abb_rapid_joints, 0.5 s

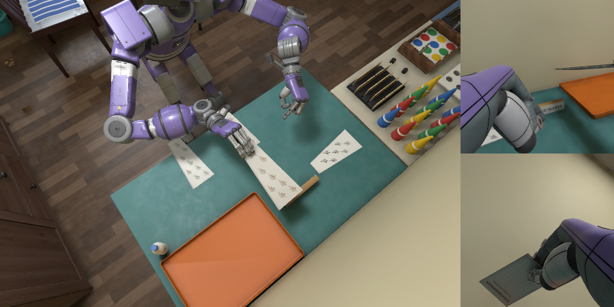R joints 96 44 -76 119 -39 -69 93, 640 -101 228, 95 4 -31, 31 1 95, 0, tips 16 41 124, 20 55 125, 5 53 125, -13 50 121. L joints 90 47 -42 116 49 -61 62, 602 94 189, 26 -53 -81, -95 0 -31, 0, tips 21 -44 80, 18 -48 124, 7 -44 74, -10 -40 66. Torso joints 303. Base. Camera 853 -341 1021, -28 22 -93, 60 80 1
T_ROB_R: MoveAbsJ [96.4,44.2,-76.3,118.8,-39.3,-68.7,93.4], vmax, fine, tool0;
T_ROB_R: g_MoveTo 0.0;
T_ROB_R: Set_thumb [15.8,40.5,123.7];
T_ROB_R: Set_index [20.3,55.1,124.8];
T_ROB_R: Set_middle [5.0,52.6,124.9];
T_ROB_R: Set_ring [-12.6,50.0,120.9];
T_ROB_L: MoveAbsJ [89.9,47.3,-42.4,116.1,49.1,-60.9,62.4], vmax, fine, tool0;
T_ROB_L: g_MoveTo 0.0;
T_ROB_L: Set_thumb [21.3,-43.7,80.4];
T_ROB_L: Set_index [17.6,-47.5,124.5];
T_ROB_L: Set_middle [6.6,-43.5,74.2];
T_ROB_L: Set_ring [-9.8,-39.9,66.1];
Set_torso [303.2];
Set_base [0.0,0.0,0.0];

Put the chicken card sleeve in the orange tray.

T_ROB_R: MoveAbsJ [96.4,44.0,-76.4,118.9,-39.3,-68.9,93.1], vmax, fine, tool0;
T_ROB_R: Set_thumb [13.8,52.5,119.7];
T_ROB_R: Set_index [20.7,44.7,121.1];
T_ROB_R: Set_middle [5.1,46.0,121.3];
T_ROB_R: Set_ring [-12.4,48.8,120.3];
T_ROB_L: MoveAbsJ [89.7,47.6,-42.2,116.3,49.3,-60.7,62.4], vmax, fine, tool0;
T_ROB_L: Set_thumb [21.7,-44.4,80.7];
T_ROB_L: Set_index [17.4,-46.6,124.2];
T_ROB_L: Set_middle [6.6,-43.5,74.1];
T_ROB_L: Set_ring [-9.9,-40.0,66.3];
Set_base [25.6,-25.0,-0.1];
